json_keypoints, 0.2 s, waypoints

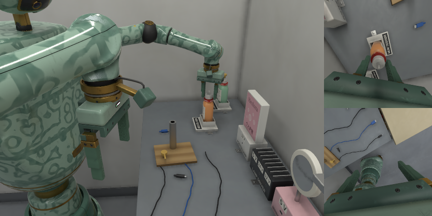R 401 -216 344, 0 0 -100, 0 -100 0, 110. L 538 492 161, -1 0 -100, -97 24 1, 45. Base. Camera 599 -565 637, -23 86 -46, 97 25 -3
{"right": {"points": [400.7, -215.8, 464.1, 400.7, -151.0, 343.9, 400.6, -281.0, 344.2]}, "left": {"points": [539.7, 491.6, 281.0, 507.0, 499.8, 161.4, 569.9, 484.4, 160.6]}, "base": [0.0, 0.0, 0.000]}

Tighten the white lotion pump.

{"right": {"points": [400.6, -215.9, 464.0, 400.6, -151.1, 343.9, 400.5, -281.1, 344.1]}, "left": {"points": [538.4, 491.0, 280.4, 506.1, 486.1, 160.5, 569.7, 498.2, 160.3]}}
